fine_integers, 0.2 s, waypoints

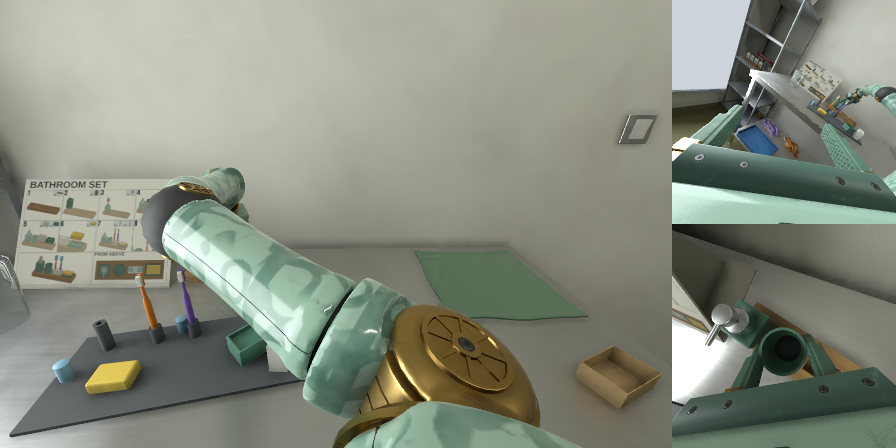R 591 -655 110, 38 -31 -87, -63 -78 0, 53. L 364 381 193, 74 -66 -12, -62 -74 27, 110. Base. Head -75 23. Camera 117 -89 445, 24 -89 -38, -96 -26 0
59096,-65518,11005,27233,-9600,7075,5338,36439,38084,19289,19141,-4464,15350,11000,0,0,0,-13035,3947

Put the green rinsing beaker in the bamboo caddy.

58661,-65642,8681,27190,-9651,7057,4313,36504,38072,19357,19106,-4462,15372,11000,-24,-18,0,-13031,3948
